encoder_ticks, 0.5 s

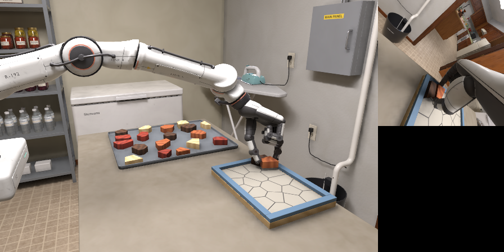R joints 7 68 40 -40 43 2, 925 -177 896, -5 -34 -94, 99 -15 0, 24, tips 20 35 176, 21 97 178, 9 63 90, -14 60 81, -31 59 73. Torso joints 554. Base. Camera 382 -844 1283, 35 88 -32, 93 -38 -2
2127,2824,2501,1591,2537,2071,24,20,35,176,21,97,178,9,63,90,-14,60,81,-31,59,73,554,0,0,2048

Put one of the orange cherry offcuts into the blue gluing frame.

2125,2827,2499,1589,2536,2074,9,21,40,176,22,92,177,9,63,90,-15,60,81,-30,59,73,554,0,0,2048
